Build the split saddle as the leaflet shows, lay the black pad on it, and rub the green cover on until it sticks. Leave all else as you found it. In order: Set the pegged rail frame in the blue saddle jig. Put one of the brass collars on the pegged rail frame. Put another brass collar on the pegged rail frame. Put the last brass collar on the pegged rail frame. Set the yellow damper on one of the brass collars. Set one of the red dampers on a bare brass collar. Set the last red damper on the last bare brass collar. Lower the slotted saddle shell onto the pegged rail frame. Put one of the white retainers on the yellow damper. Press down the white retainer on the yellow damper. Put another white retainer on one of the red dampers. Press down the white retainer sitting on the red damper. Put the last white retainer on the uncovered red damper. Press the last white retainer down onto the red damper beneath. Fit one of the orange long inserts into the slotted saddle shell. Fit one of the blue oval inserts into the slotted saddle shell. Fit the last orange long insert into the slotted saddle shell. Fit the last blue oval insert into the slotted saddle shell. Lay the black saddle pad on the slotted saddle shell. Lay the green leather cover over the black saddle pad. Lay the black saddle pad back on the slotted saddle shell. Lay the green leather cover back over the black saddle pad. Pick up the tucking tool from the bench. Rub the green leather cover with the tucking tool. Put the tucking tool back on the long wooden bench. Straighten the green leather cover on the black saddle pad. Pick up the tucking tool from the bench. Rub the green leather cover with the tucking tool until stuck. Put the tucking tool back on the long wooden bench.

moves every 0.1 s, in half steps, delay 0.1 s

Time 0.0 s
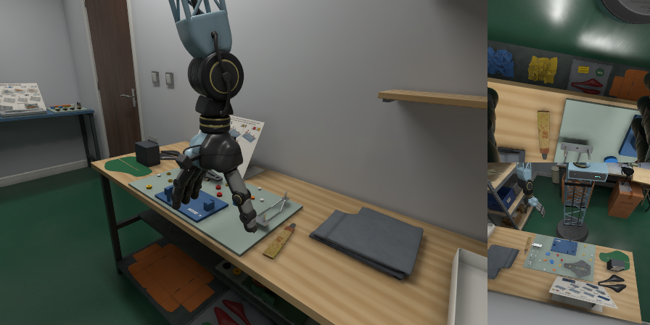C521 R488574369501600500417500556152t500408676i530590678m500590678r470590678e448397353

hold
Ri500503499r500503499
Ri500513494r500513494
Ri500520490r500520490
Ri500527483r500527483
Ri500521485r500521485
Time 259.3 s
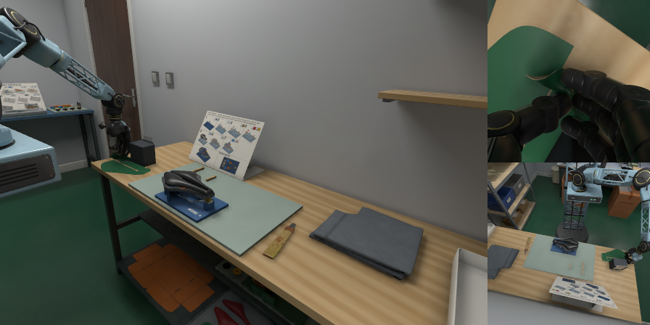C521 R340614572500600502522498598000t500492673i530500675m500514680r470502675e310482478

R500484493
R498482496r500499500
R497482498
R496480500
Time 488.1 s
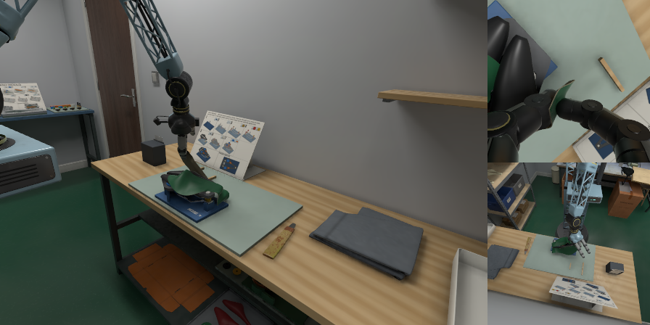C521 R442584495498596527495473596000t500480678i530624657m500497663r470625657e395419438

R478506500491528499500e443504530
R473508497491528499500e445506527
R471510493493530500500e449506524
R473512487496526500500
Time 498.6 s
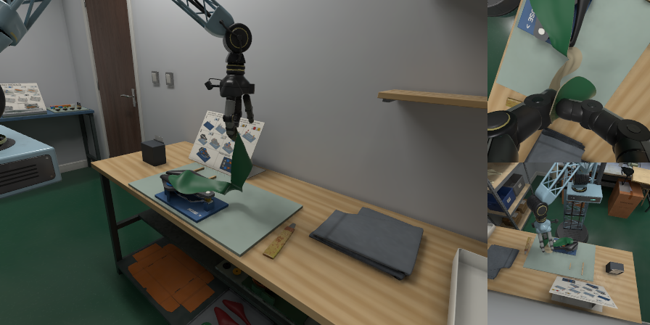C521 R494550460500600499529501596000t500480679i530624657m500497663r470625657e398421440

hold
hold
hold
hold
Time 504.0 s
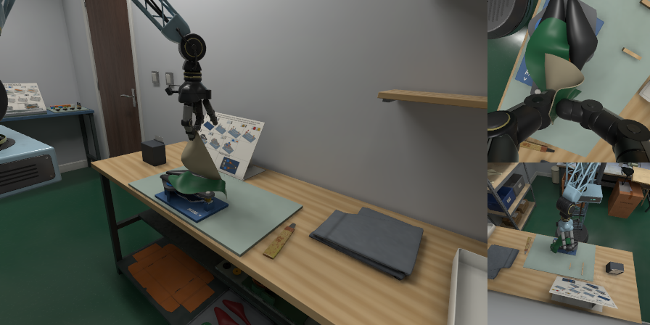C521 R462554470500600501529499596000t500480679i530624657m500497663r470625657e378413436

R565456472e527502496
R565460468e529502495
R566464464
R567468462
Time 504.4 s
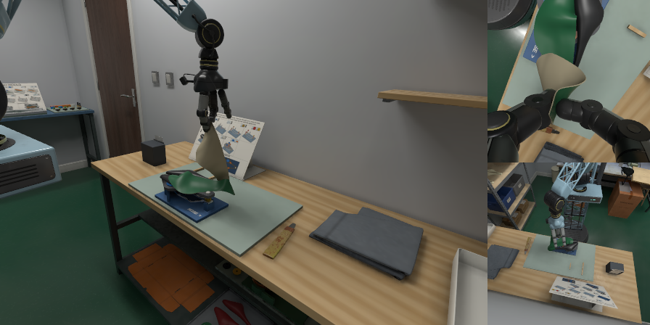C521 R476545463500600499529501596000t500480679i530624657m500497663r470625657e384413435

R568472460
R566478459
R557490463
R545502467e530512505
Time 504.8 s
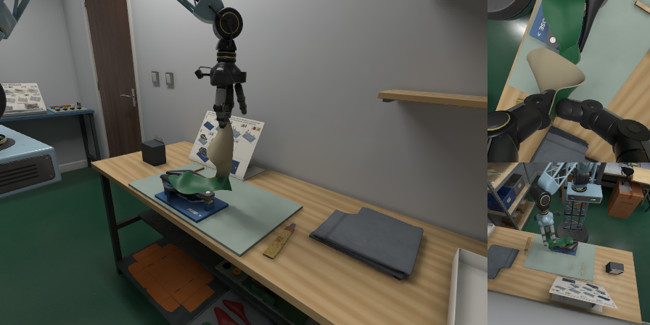C521 R490541454500600499529501596000t500480679i530624657m500497663r470625657e392414433

R526520474e522514509
R512532481
R502536489
R496534495
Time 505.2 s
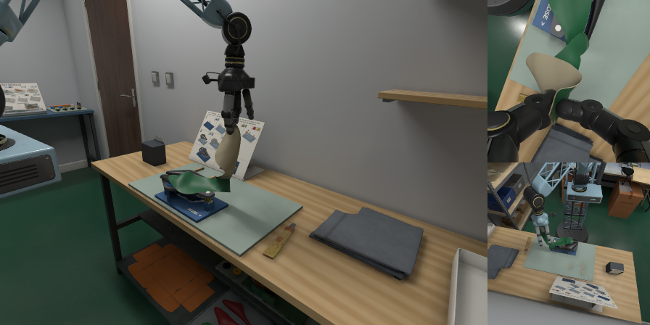C521 R494547450500600499529501596000t500480679i530624657m500497663r470625657e396417435

R493532500
R492528502
R491524504
R491520504
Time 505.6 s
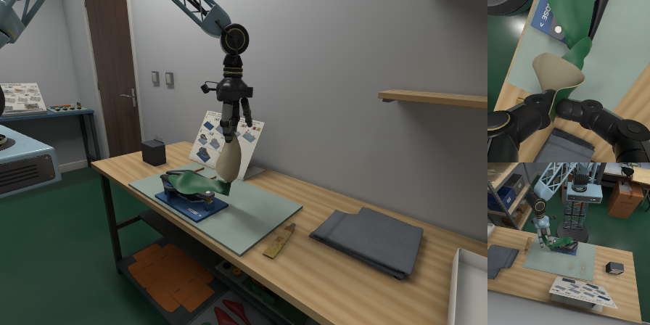C521 R492553450500600499529501596000t500480679i530624657m500497663r470625657e398419436

hold
hold
hold
R500500500
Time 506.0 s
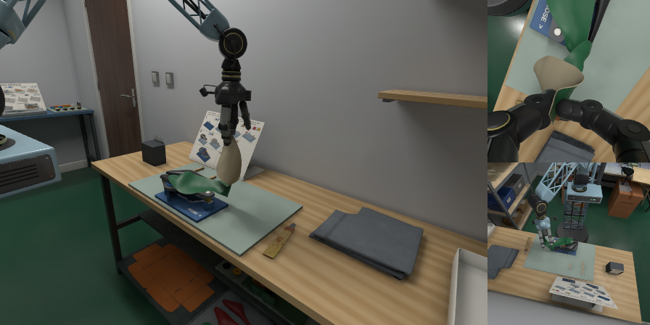C521 R492554451500600499529501596000t500480679i530624657m500497663r470625657e398419437

hold
hold
hold
hold
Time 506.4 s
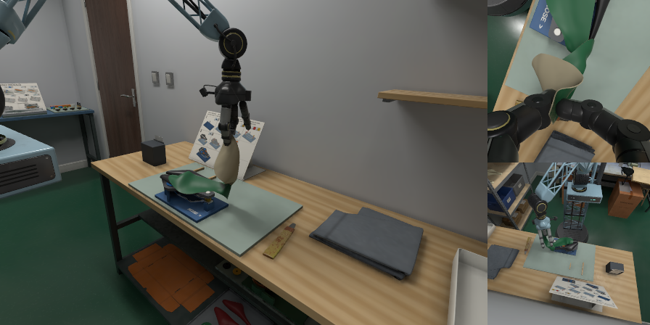C521 R492554451500600499529501596000t500480679i530624657m500497663r470625657e398419437

hold
hold
hold
hold
R496494500
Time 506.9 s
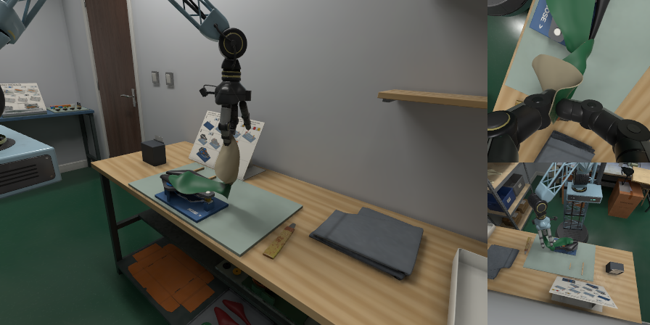C521 R492554451500600499529501596000t500480679i530624657m500497663r470625657e398419437

R493488500
R488482500
R487480499
R484478499e478488493
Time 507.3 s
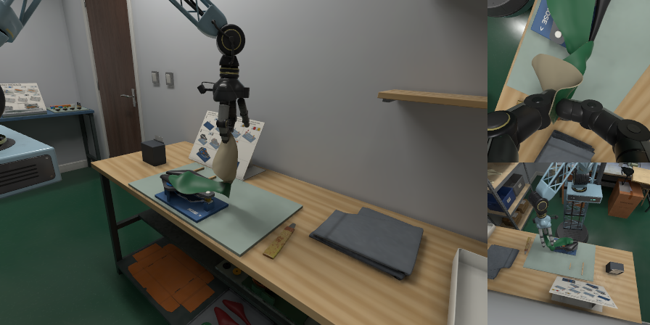C521 R489551451500600499529501596000t500480679i530624657m500497663r470625657e395416435

R478474500
R472474499
R468476494
R469482492
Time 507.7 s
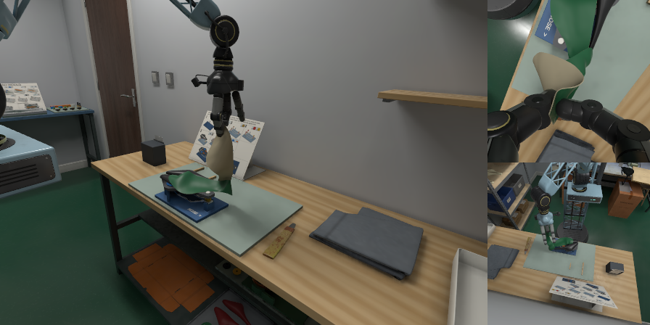C521 R484546450500600499529501596000t500480679i530624657m500497663r470625657e389412431

R471486489
R476492489
R481496488
R485498490499500502500
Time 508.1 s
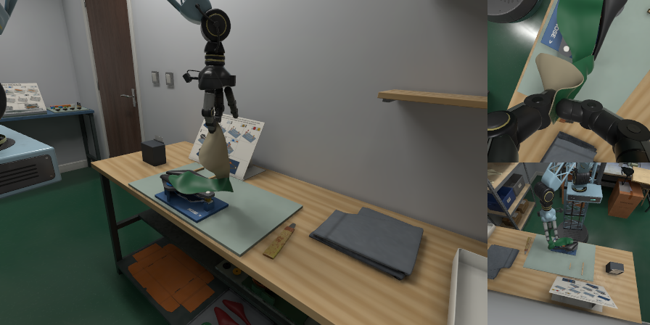C521 R478544448500600499529501596000t500480679i530624657m500497663r470625657e385409427

R488496493
R493498496
hold
hold
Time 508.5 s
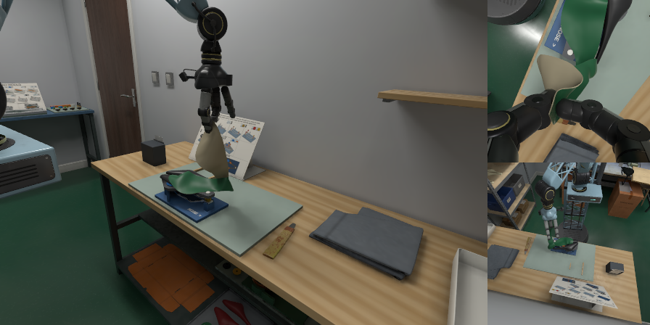C521 R477543447500600499529501596000t500480679i530624657m500497663r470625657e384408426

hold
hold
hold
R503500499500502500500
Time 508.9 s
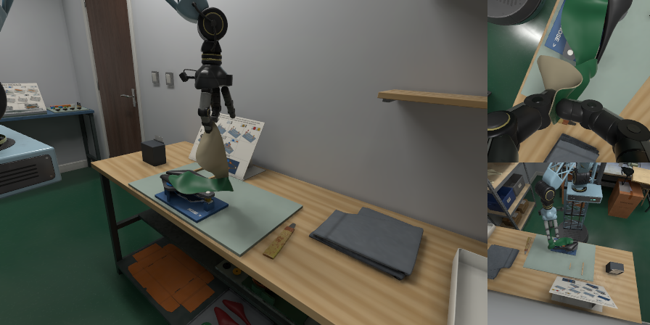C521 R477543447500600499529501596000t500480679i530624657m500497663r470625657e384408426

R506500502500508500500
R514498504500514500500
R519498507501516498500
R521498508501518498500
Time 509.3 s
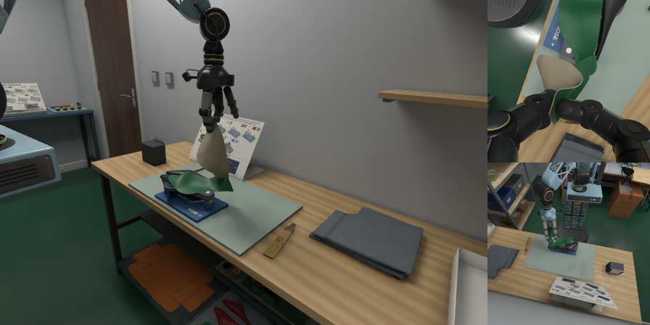C521 R480543448500600499537501593000t500480679i530624657m500497663r470625657e385410428

R522498509500522500500e507516526
R524498511502526501500e510520530
R529500514501528498500
R530498512501530498500
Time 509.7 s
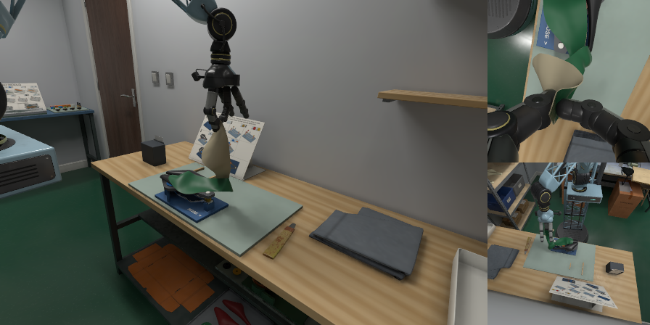C521 R485543450500600500554500584000t500480679i530624657m500497663r470625657e387414434

R527498513500528500500
R523500512500522500500
R520500510500520500500
R518498509500520500500
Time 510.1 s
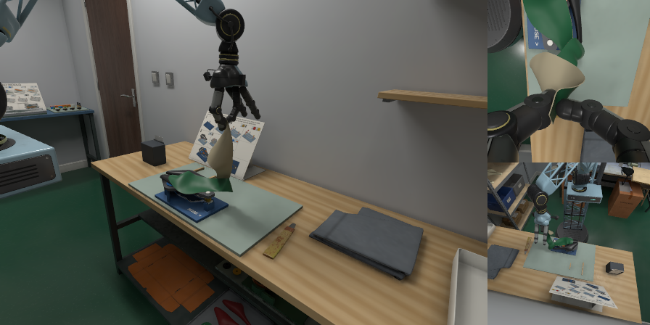C521 R490543453500600500568501573000t500480679i530624657m500497663r470625657e390417438

R521500511500522500500
R520500513500524500500
R520500513500524500500
R520500513500522500500
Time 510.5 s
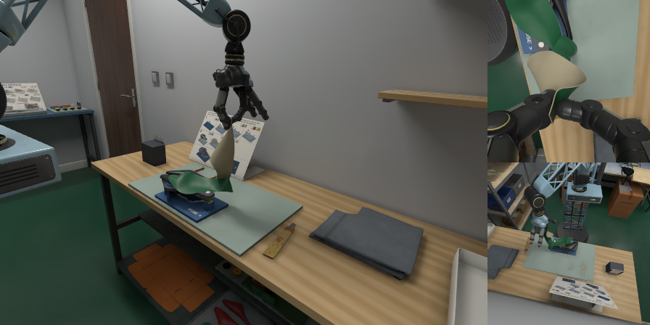C521 R494543455499600500580501560000t500480679i530624657m500497663r470625657e392421443

R521500516500522500500e511526528
R520502517499524502500e510528530
R519502519499526502500
R518502516499526502500
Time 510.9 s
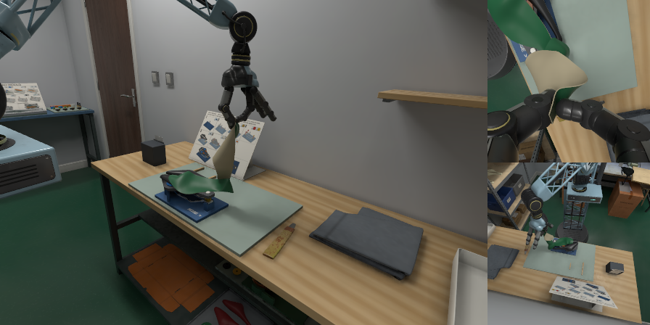C521 R499543459498600499590502544000t500480679i530624657m500497663r470625657e395427448

R517504518500524500500
R514506523500522500500
R514506523499522502500
R516506524500524500500
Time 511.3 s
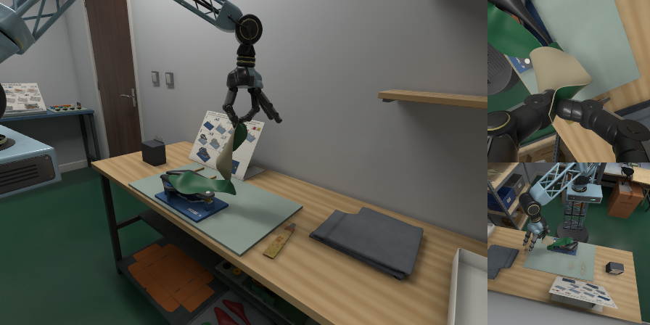C521 R502544463497600499596503528000t500480679i530624657m500497663r470625657e397432453

R514512535501530498500
R510518547501534498500
R508524555500532496500e494540539
R505526555500528493500
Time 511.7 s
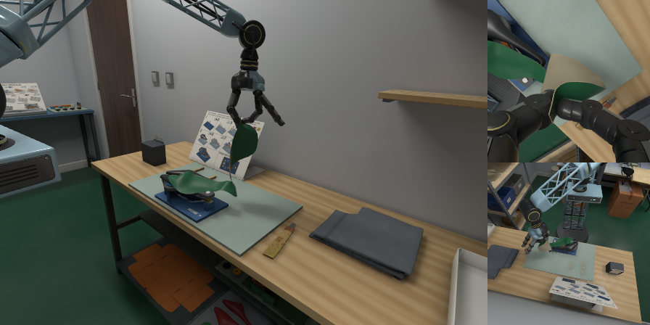C521 R505547473498600500600502505000t500480679i530624657m500497663r470625657e398439459

R498528556501524491500
R496526552502520489500
R494526546501516491500
R495524542499514490500
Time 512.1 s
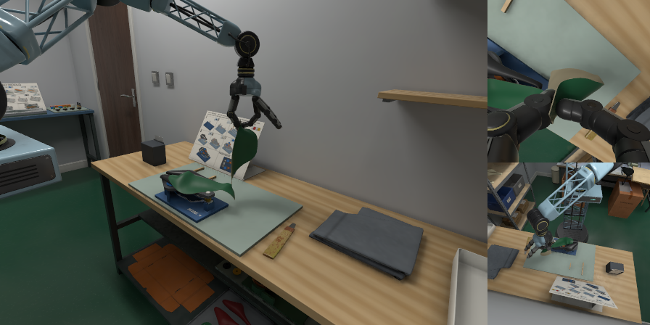C521 R504553484505600500599495489000t500480679i530624657m500497663r470625657e394445466

R494522539498512492500
R496518533500510493500
R497512519500506496500
hold
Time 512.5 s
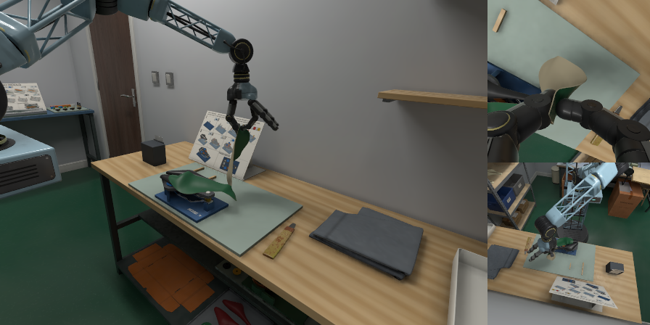C521 R504557491509600498598491481000t500480679i530624657m500497663r470625657e390449470

hold
hold
hold
hold
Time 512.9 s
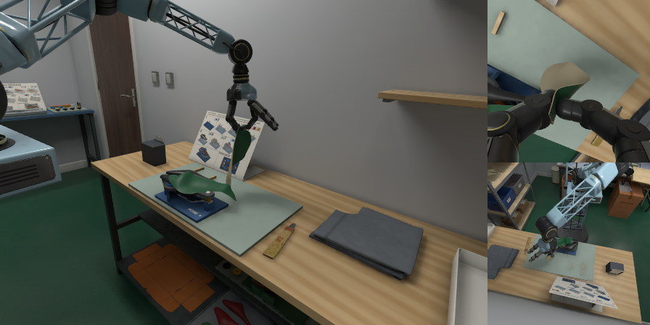C521 R504557491509600498598490481000t500480679i530624657m500497663r470625657e390449470

hold
hold
hold
hold
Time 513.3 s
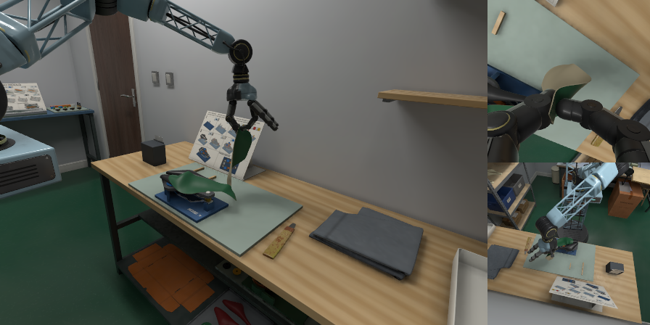C521 R504557491509600498598490481000t500480679i530624657m500497663r470625657e390449470

hold
hold
hold
hold
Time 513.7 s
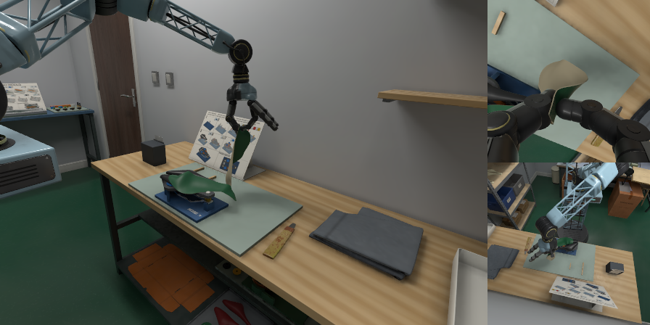C521 R504557491509600498598490481000t500480679i530624657m500497663r470625657e390449470

hold
hold
hold
hold
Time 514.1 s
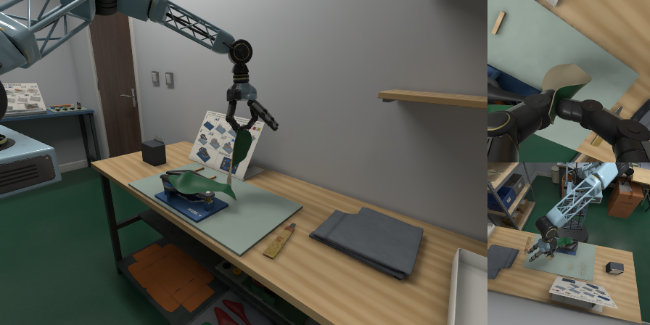C521 R504557491509600498598490481000t500480679i530624657m500497663r470625657e390449470

hold
hold
hold
hold
